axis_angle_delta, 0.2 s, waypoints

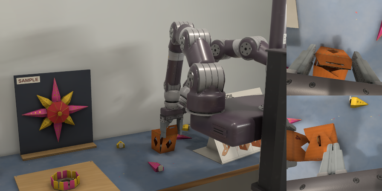R 552 25 116, 1 64 -77, 100 -1 1, 1. L 447 60 105, 0 0 -100, 0 100 0, 77. Base. Camera -857 952 655, 85 -48 -23, -50 -87 0

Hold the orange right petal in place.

right position: -0.1 -0.1 -0.1; rotation: -0.90 0.42 -0.10 0.5; gripper: 0.5
left position: -0.1 0.0 -0.2; rotation: -0.16 0.98 -0.10 0.5; gripper: 7.2
base: 0.0 0.0 0.0
